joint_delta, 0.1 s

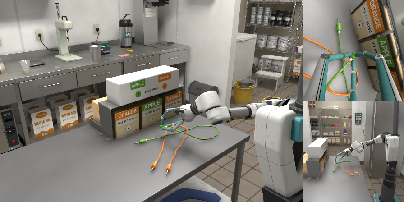R joints 65 33 -80 127 19 -78 125, 629 52 58, 71 33 -62, 65 -64 41, 14, tips 0 -14 198, 10 5 197, -13 7 198. Torso joints 285. Camera -355 718 667, 79 -48 -37, -52 -85 -1

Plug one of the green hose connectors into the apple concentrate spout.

R468475486475376442588486t499514495i494495498m517485491
